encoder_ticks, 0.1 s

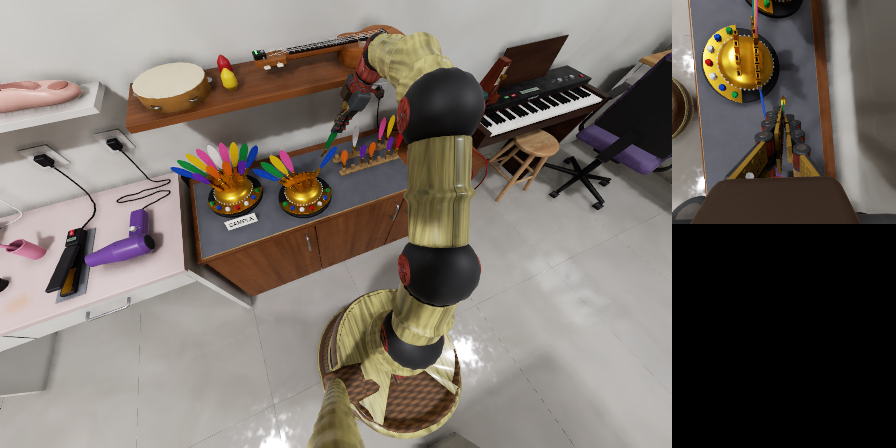R joints 13 21 19 67 25 65 -117, 746 -48 277, 23 35 -91, 96 5 26, 2. Torso joints 33. Base. Camera 43 170 809, 49 -15 -86, -29 -96 0
2191,2284,2270,2813,2338,2790,712,2,33,0,0,2048

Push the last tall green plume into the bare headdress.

2188,2328,2237,2768,2350,2918,745,0,33,0,0,2048
